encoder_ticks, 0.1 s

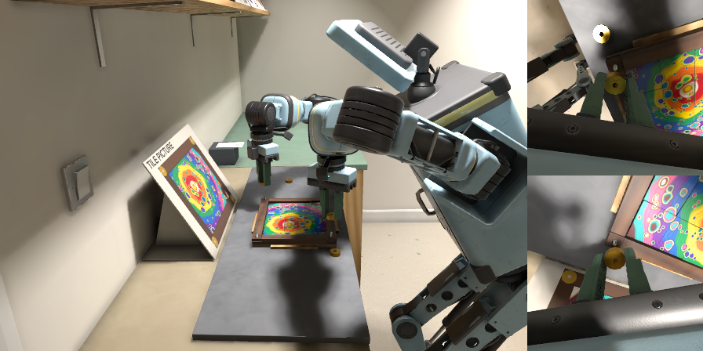R joints 121 26 -82 88 91 -99 -154, 549 -114 106, 0 0 -100, -59 81 0, 24. L joints 153 36 -113 132 -70 71 147, 356 133 105, 0 0 -100, 86 -51 0, 24. Torso joints 373. Base. Camera 410 1130 558, 11 -94 -33, -99 -9 -5
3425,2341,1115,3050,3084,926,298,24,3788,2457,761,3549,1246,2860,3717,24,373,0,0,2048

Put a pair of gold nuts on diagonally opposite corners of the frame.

3404,2344,1106,3055,3068,942,298,0,3771,2448,736,3557,1212,2833,3732,0,375,0,0,2048
